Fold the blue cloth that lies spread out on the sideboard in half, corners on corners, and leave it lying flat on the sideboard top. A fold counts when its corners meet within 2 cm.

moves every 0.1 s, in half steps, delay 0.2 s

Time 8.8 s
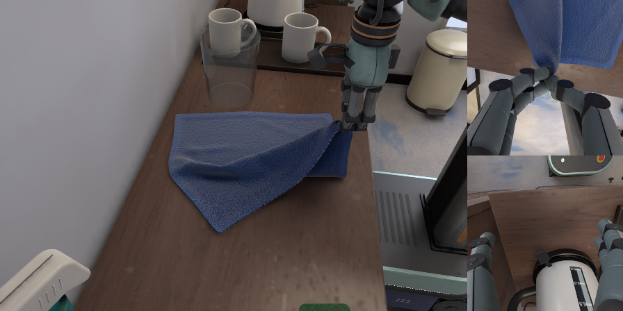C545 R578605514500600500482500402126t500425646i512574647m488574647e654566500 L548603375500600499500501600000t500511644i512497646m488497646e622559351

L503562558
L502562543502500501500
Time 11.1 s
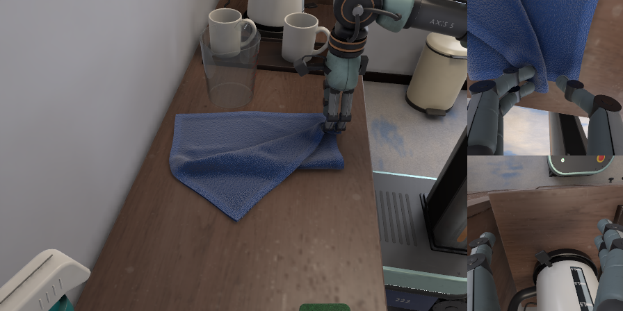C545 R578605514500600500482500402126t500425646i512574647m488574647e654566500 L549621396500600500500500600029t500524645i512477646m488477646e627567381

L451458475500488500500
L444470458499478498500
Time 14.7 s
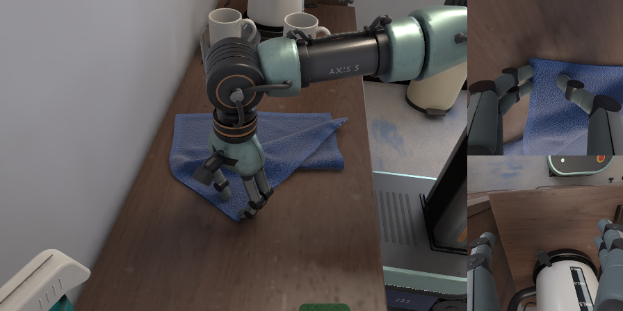C545 R578605514500600500482500402126t500425646i512574647m488574647e654566500 L503625349502600498423502564030t500524646i512477647m488477647e579550358

hold
L502502499
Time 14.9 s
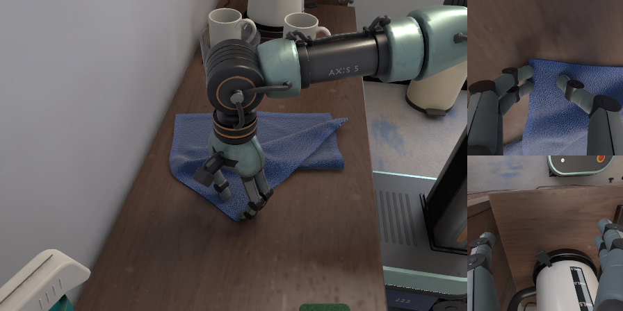C545 R578605514500600500482500402126t500425646i512574647m488574647e654566500 L503626349501600498423502564029t500523646i512477647m488477647e579550358

hold
hold
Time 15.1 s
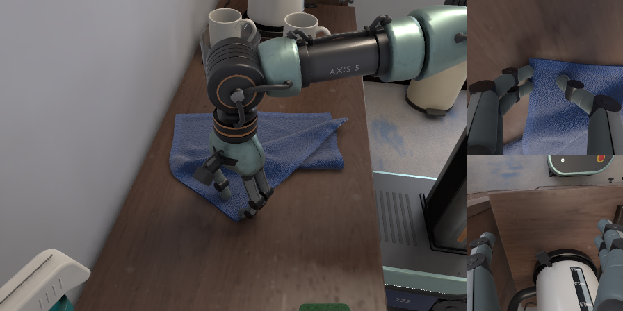C545 R578605514500600500482500402126t500425646i512574647m488574647e654566500 L503625349502600498424502564029t500524646i512478647m488477647e579550358

hold
L502504499
L502506499
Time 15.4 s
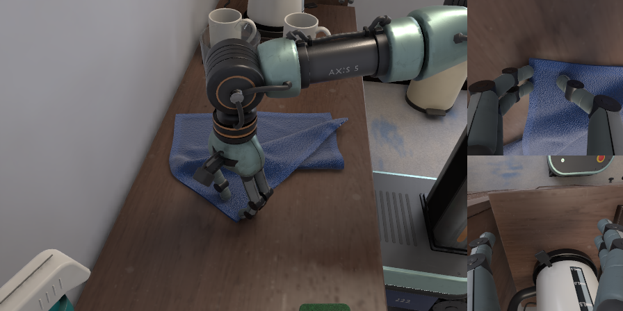C545 R578605514500600500482500402126t500425646i512574647m488574647e654566500 L503625349502600498423502564029t500524646i512478646m488477647e579550358

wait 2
L501504502t500495500i500505500m500505500
L499506502499500498500
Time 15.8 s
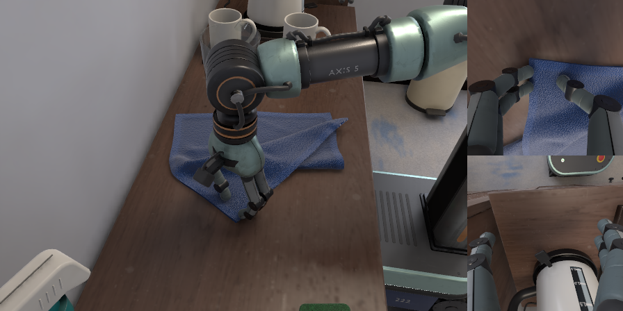C545 R579605514500600500482500402126t500425646i512574647m488574647e654566500 L503626349501600498423502564029t500524646i512478646m488477647e579550358

L499506502t500495500m500505500
L499506504t500495500i500505500m500505500
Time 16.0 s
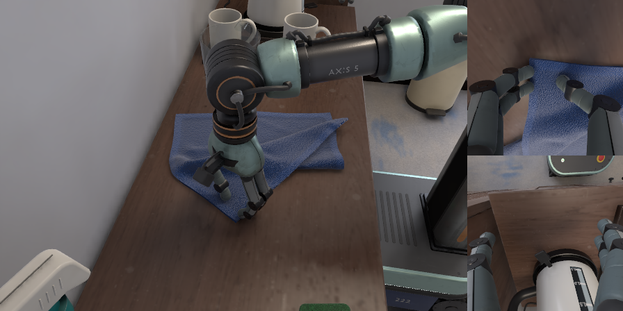C545 R578605514500600500482500402126t500425646i512574647m488574647e654566500 L502626349502600498423502564024t500521646i512480647m488480647e578550359

L499508504t500495500i500505500m500505500
L499506504499500498500t500495500i500505500m500505500
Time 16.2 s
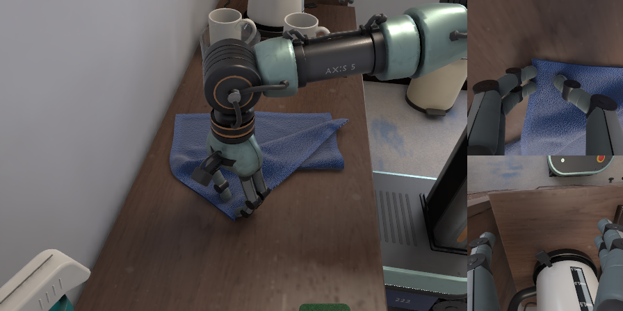C545 R578605514500600500482500402126t500425646i512574647m488574647e654566500 L502626350502600498424503564020t500519645i512482646m488482647e578550359

L499506504t500495500i500505500m500505500
L499508504t500495500i500505500m500505500
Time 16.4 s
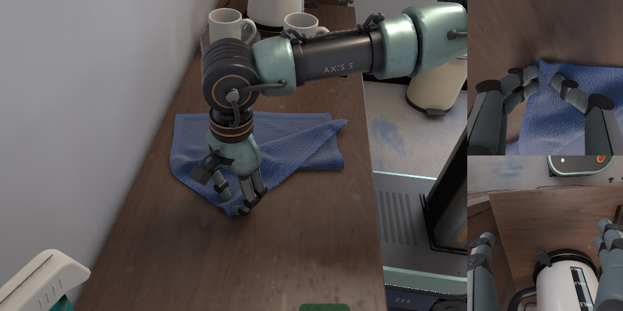C545 R578605514500600500482500402126t500425646i512574647m488574647e654566500 L501626350502600498423503564015t500516645i512485647m488485647e577549359

L499508502498500499500t500496500i500505500m500505500
L499506502497500497500t500496500i500505500m500505500
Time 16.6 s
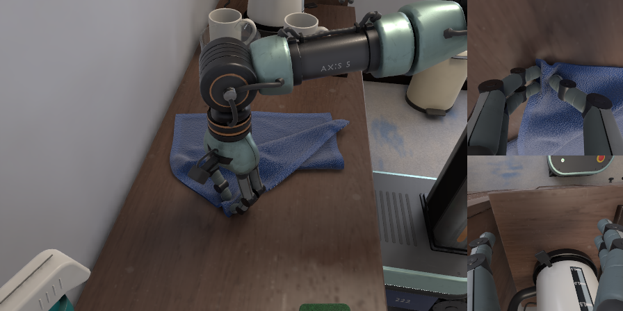C545 R578605514500600500482500402126t500425646i512574647m488574647e654566500 L501626350503600498423503564009t500513645i512487647m488487647e577549360

L499506504t500496500i500505500m500505500
L497508505t500495500i500506500m500505500
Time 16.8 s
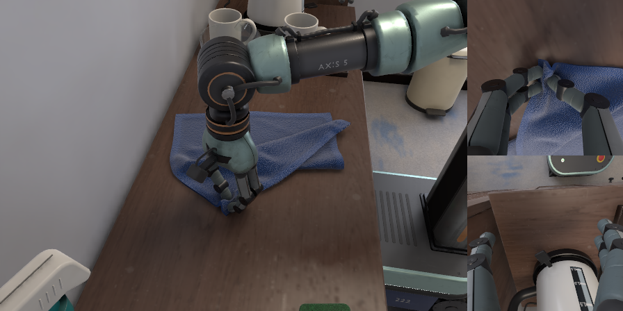C545 R579605514500600500482500402126t500425646i512574647m488574647e654566500 L501626351503600497424504564005t500511645i512490647m488490647e576549361

Lt500495500i500506499m500506499
Lt500501500i500505499m500502499
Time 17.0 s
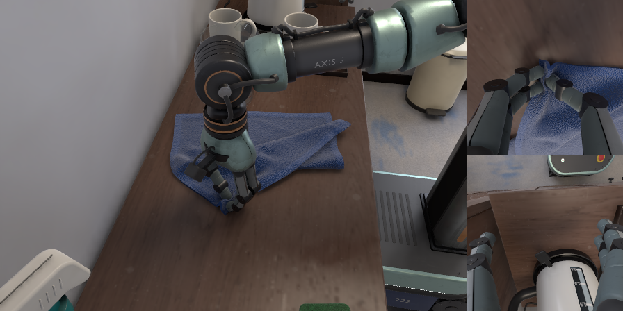C545 R578605514500600500482500402126t500425646i512574647m488574647e654566500 L500626351504600497424505564002t500510645i512491647m488491647e575548362

Lt500490496i500510496m500510496
Lt500481490i500517492m500517492
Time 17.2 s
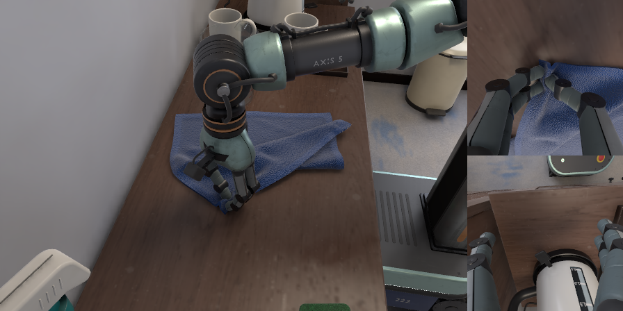C545 R579605514500600500482500402126t500425646i512574647m488574647e654566500 L500626351504600497424505564001t500509646i512491648m488491648e574548362

Lt500474485i500523488m500522489
hold
Li500522489
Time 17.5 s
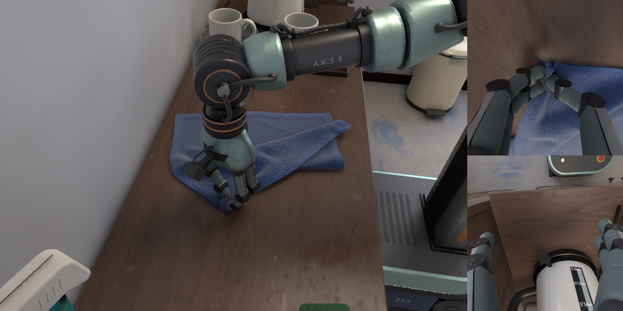C545 R579605514500600500482500402126t500425646i512574647m488574647e654566500 L500626351504600497424505564000t500508646i512492648m488492647e574548362

hold
L501496502500502500500
L502486506501504502500
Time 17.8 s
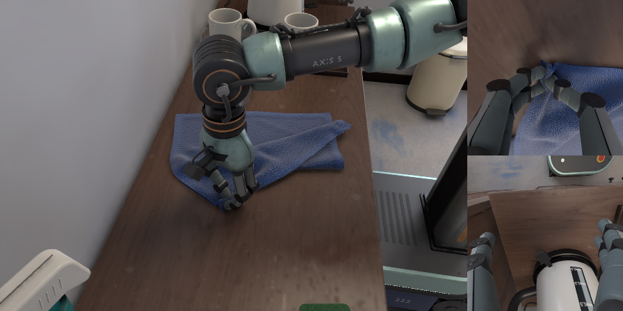C545 R579605514500600500482500402126t500425646i512574647m488574647e654566500 L500626351504600497424505564000t500508645i512493647m488493647e574548362

L500474513500506506500
L499460519500510508500
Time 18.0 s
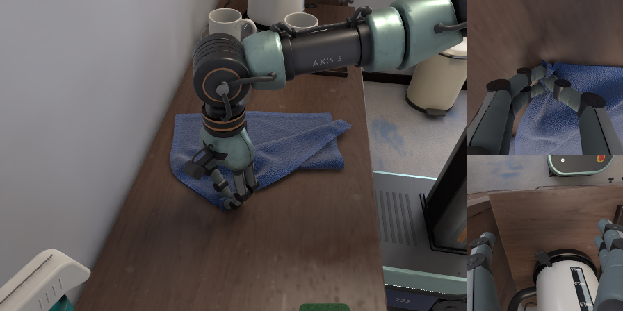C545 R578605514500600500482500402126t500425646i512574647m488574647e654566500 L500625352504600497424505565000t500508645i512493647m488493647e574548362

L495454526502516512500
L492458536501520516500
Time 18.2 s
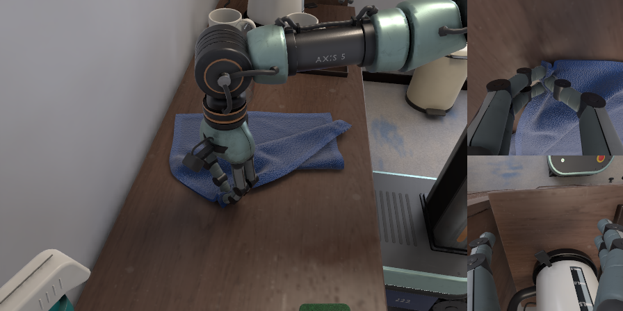C545 R578605514500600500482500402126t500425646i512574647m488574647e654567500 L499622353501600497426503567000t500508645i512493647m488493647e577550361

L488464545501524518500
L484468553501526518500
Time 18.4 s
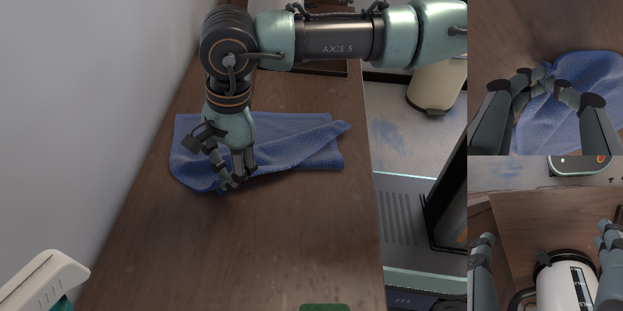C545 R578605514500600500482500402126t500425646i512574647m488574647e654566500 L499617356496600497430499572000t500508645i512493647m488493647e579551360

L481474556502528520500
L483482555502530522500i500521489
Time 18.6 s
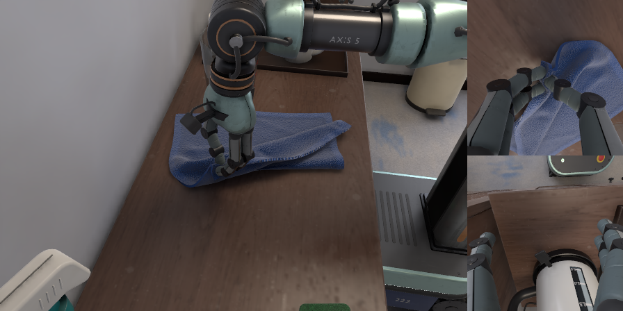C545 R578605514500600500482500402126t500425646i512574647m488574647e654566500 L497613361489599498437495577000t500508645i512493647m488493647e582553360

L481490556502530522500
L482498558501528523500
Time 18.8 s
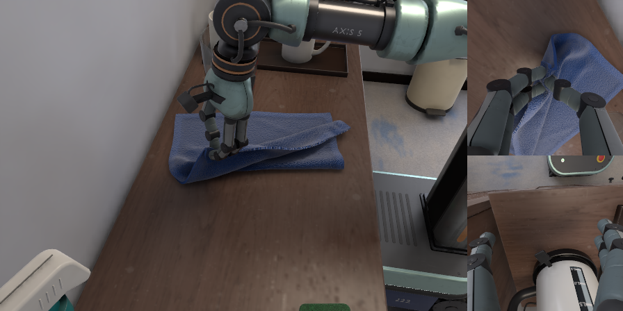C545 R578605514500600500482500402126t500425646i512574647m488574647e654566500 L495611367482598500446490583000t500508645i512493647m488494647e584555362

L476506561501526523500
L470516567502526520500
